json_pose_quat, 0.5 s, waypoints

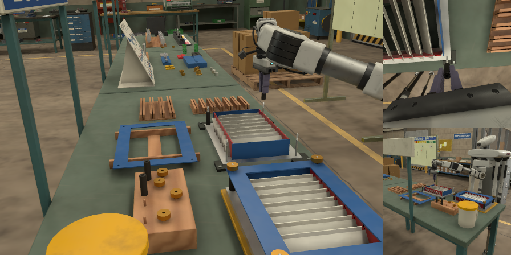R 471 -536 135, 0 0 -100, 15 -99 0, 15. Base. Camera 897 719 488, -11 -93 -36, -99 13 -3
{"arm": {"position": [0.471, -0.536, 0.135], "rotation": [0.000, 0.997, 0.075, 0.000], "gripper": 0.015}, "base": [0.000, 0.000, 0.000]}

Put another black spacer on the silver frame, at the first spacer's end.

{"arm": {"position": [0.470, -0.536, 0.101], "gripper": 0.000}}
